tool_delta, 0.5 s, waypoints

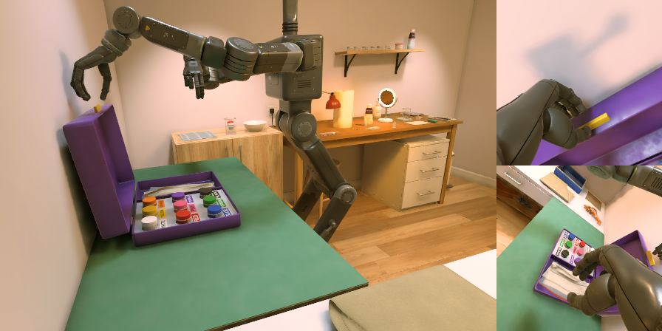R -199 88 1212, 1 100 -5, 21 -5 -98, 28, tips 15 25 124, 23 69 125, 6 69 125, -10 40 66, -22 39 60. L -438 49 856, -13 99 7, 95 10 31, 24, tips 15 -27 124, 21 -66 125, 4 -66 126, -12 -67 122, -28 -69 109. Base. Camera 440, -1 31 95, 100 4 0

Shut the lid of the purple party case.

R500500500500500500499t500500500i500500500m500501500r500500500l501500499 L499502512500500500489t500494500i500505500m500506500r500505500l500505500 B500500500
